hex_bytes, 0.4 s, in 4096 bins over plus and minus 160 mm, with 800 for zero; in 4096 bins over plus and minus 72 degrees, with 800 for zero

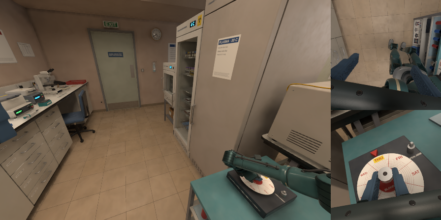R 475 555 403, 80 60 3, 3 0 -100, 27. L -293 96 134, 0 100 0, 100 0 1, 110. Base. Camera 649, 0 41 91, 100 0 0

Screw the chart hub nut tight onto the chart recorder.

7B9802835800800800D7E800800800800800800000800800800
